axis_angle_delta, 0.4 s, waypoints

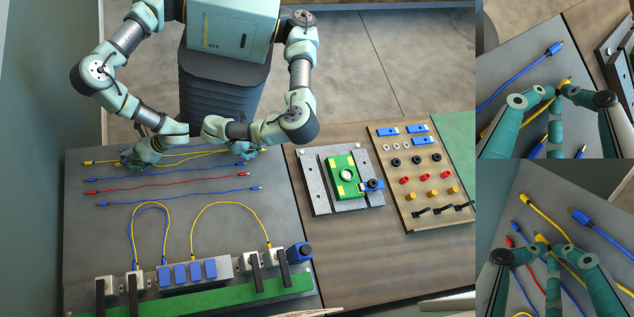R 477 -250 28, 23 -64 -73, -25 69 -68, 8, tips 0 -20 147, 7 2 149, -8 2 149. L 332 168 27, -22 65 -73, -23 70 68, 8, tips 0 18 147, 8 -4 147, -8 -4 148. Base. Camera 926 43 1134, -44 6 -90, -15 98 13

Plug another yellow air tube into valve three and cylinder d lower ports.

right position: -0.1 0.4 2.8; rotation: 0.95 0.30 0.01 4.7; gripper: 0.1; thumb: 0.0 0.8 0.0; index: -0.5 -0.1 -0.2; middle: 0.4 -0.1 -0.2
left position: 0.1 -0.4 2.8; rotation: -0.92 -0.40 0.01 5.0; gripper: 0.6; thumb: 0.0 -1.2 -0.6; index: -2.0 1.0 -1.2; middle: 2.0 1.0 -1.2
base: 0.0 0.0 0.0
